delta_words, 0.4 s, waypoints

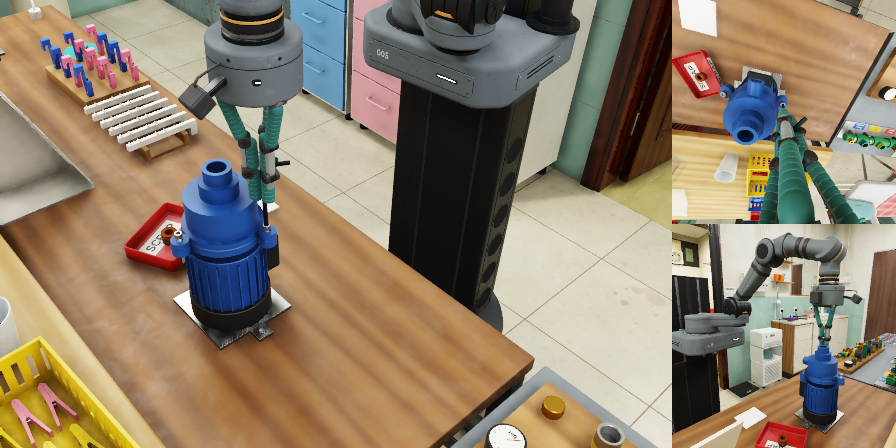R -81 509 673, 0 100 -1, 99 0 12, 4. Base. Camera 732, 1 64 77, 100 -1 0

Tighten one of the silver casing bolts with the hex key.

R right 1 down 1 away 1 cw 54 close 4 B500500500
